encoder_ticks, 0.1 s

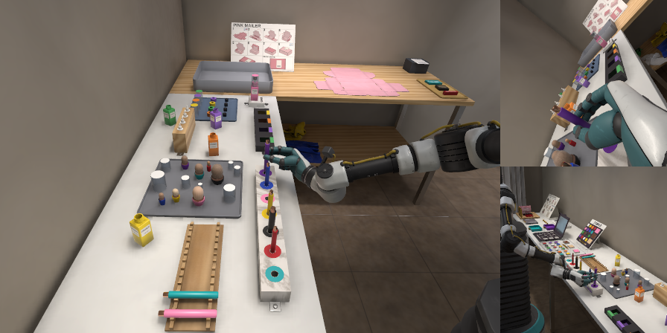R joints -17 57 81 126 45 34, 395 -691 109, 98 -20 0, -20 -98 -3, 10, tips 15 34 124, 24 58 126, 7 59 126, -10 43 56, -22 42 51. Torso joints 375. Base. Camera 479 109 620, -3 -82 -57, -100 1 3
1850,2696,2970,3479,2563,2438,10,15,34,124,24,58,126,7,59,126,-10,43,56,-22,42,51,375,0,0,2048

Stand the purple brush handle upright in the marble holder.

1868,2671,2946,3447,2546,2445,0,16,43,122,22,52,124,6,55,123,-10,42,56,-22,42,51,375,0,0,2048
